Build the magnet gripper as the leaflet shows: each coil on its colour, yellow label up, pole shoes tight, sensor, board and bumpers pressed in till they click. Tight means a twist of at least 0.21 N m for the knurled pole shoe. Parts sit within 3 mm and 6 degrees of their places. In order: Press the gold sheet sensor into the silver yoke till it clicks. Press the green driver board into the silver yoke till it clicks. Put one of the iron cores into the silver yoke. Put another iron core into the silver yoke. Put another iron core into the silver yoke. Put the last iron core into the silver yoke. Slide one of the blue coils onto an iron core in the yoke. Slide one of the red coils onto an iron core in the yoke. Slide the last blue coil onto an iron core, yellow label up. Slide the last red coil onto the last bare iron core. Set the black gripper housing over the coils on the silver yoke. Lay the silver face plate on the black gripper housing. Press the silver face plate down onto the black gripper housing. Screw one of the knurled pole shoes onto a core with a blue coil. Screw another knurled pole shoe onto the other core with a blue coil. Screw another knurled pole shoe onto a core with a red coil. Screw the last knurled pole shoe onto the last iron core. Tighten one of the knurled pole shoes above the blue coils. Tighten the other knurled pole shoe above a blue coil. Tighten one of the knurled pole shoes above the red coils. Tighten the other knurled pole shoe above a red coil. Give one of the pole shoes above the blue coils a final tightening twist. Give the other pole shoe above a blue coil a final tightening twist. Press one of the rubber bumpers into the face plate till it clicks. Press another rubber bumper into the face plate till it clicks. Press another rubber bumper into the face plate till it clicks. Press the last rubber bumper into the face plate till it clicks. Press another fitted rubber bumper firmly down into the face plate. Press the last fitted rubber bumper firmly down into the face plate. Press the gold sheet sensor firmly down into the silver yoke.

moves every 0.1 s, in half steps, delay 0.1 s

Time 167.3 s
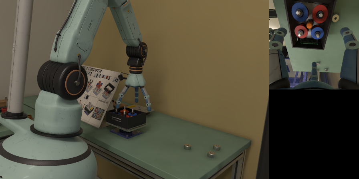C512 R510579545500600500589500546142t500418646i570539647m429541646e477456494

R556496584500438500500
R549500580501436498500
R538500579501436498500
R528500580501434498500
R519500580502434501500
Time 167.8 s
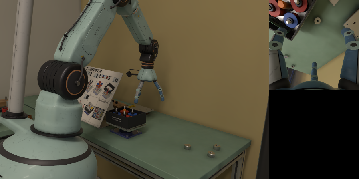C512 R523578567500600499547501588142t500418646i571541646m429541646e485468508

R512500580502436501500
R504500583501436498500
R495502582501436498500
R487502584503436499500
R482508589503436499500
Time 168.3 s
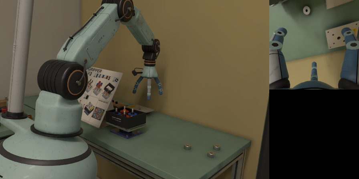C512 R524578590499600499487500599142t500418646i571541646m429541646e487481522

R479520589501436498500
R481540583501438498500
R484560569502444501500
R490570547502456501500
R494570527501468498500
